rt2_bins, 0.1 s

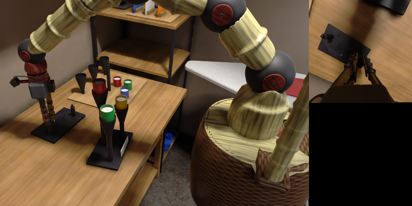R 756 108 93, 0 0 -100, -49 87 0, 16. Base. Camera 141 703 728, 25 -78 -57, -94 -34 5

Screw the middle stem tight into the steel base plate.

0 128 128 128 128 128 125 201 128 128 128
